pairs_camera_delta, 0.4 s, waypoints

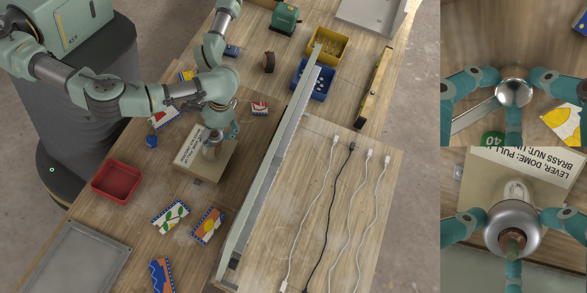R -16 -36 1266, -9 52 85, 56 -68 48, 58, tips 0 -37 147, 32 19 147, -32 19 147. L -57 -143 1470, -9 52 85, -99 8 -15, 36, tips 0 25 146, 21 -12 147, -24 -14 147. Base. Camera 1201, 9 -52 -85

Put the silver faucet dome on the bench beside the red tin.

R: position x=+0 y=+0 z=+1 rotation rx=+0.0 ry=+0.1 rz=-0.1 grip=-17 thumb thumb_x=+0 thumb_y=+4 thumb_z=-1 index index_x=-4 index_y=-3 index_z=-1 middle middle_x=+5 middle_y=-3 middle_z=-1 | L: position x=+0 y=-1 z=-1 grip=+28 thumb thumb_x=+0 thumb_y=+13 thumb_z=+0 index index_x=+13 index_y=-8 index_z=-1 middle middle_x=-11 middle_y=-7 middle_z=-1
